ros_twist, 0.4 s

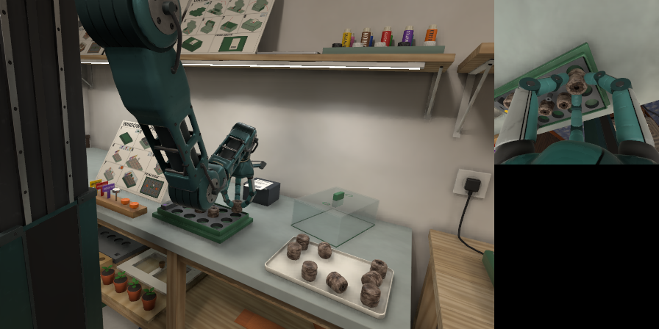R 181 473 78, 0 -1 -100, 17 -99 1, 29, tips 0 -23 152, 20 11 152, -20 12 152. Base. Camera 289 -395 421, -9 97 -24, 99 12 7

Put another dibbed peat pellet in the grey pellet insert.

twist: {linear: {x: -0.002, y: 0.003, z: -0.004}, angular: {x: 0.01, y: -0.01, z: -0.02}}
gripper: {position: 0.015}
thumb: {thumb_x: 0.000, thumb_y: 0.000, thumb_z: 0.000}
index: {index_x: 0.000, index_y: 0.000, index_z: 0.000}
middle: {middle_x: 0.000, middle_y: 0.000, middle_z: 0.000}
cmd_vel: {linear: {x: 0.000, y: 0.000}, angular: {z: 0.000}}
